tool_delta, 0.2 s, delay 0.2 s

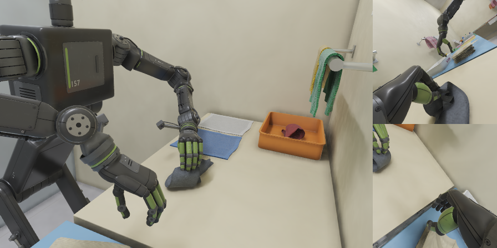R -79 364 458, 1 100 0, 100 -1 5, 34, tips 15 22 124, 21 71 125, 4 71 126, -12 72 121, -27 73 109. L 15 411 741, 2 77 -64, -2 64 77, 2, tips 15 -35 126, 20 -51 126, 3 -53 126, -13 -47 122, -27 -49 110. Base. Camera 1293, 2 34 94, 100 -5 0

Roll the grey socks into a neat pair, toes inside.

R500500500t500500500i500500500m500500500r500501500l500500500 L501529490513512513498t503477492i500511496m501506497r500501500l500500500 B500500500
